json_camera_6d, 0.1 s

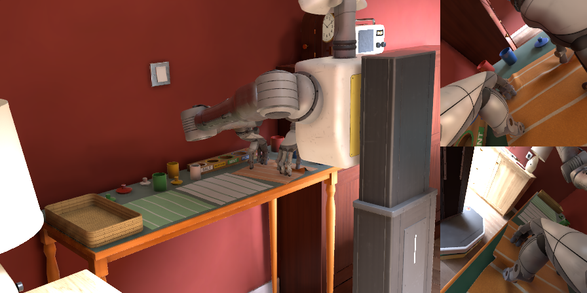R 276 87 1986, 4 97 24, -64 21 -74, 59, tips 12 13 134, 25 88 135, 7 89 135, -11 89 131. L 152 67 2091, 4 97 24, -63 21 -75, 63, tips 12 -11 134, 25 -91 135, 6 -91 136, -11 -91 131. Base. Camera 596, -4 -97 -24
{"right": {"position": [0.276, 0.087, 1.986], "rotation": [0.765, 0.124, -0.632, -0.643, 0.212, -0.736], "gripper": 0.059, "thumb": [0.012, 0.013, 0.134], "index": [0.025, 0.088, 0.135], "middle": [0.007, 0.089, 0.135], "ring": [-0.011, 0.089, 0.131]}, "left": {"position": [0.152, 0.067, 2.091], "rotation": [0.777, 0.119, -0.618, -0.628, 0.213, -0.748], "gripper": 0.063, "thumb": [0.012, -0.011, 0.134], "index": [0.025, -0.091, 0.135], "middle": [0.006, -0.091, 0.136], "ring": [-0.011, -0.091, 0.131]}, "base": [0.000, 0.000, 0.000]}

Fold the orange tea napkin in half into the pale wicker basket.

{"right": {"position": [0.277, 0.090, 1.987], "rotation": [0.765, 0.124, -0.632, -0.643, 0.212, -0.736], "gripper": 0.060, "thumb": [0.013, 0.013, 0.134], "index": [0.025, 0.088, 0.135], "middle": [0.007, 0.089, 0.135], "ring": [-0.011, 0.090, 0.131]}, "left": {"position": [0.153, 0.071, 2.091], "rotation": [0.777, 0.119, -0.618, -0.628, 0.213, -0.748], "gripper": 0.063, "thumb": [0.013, -0.011, 0.134], "index": [0.025, -0.091, 0.135], "middle": [0.006, -0.091, 0.136], "ring": [-0.011, -0.091, 0.131]}, "base": [0.000, 0.000, 0.000]}
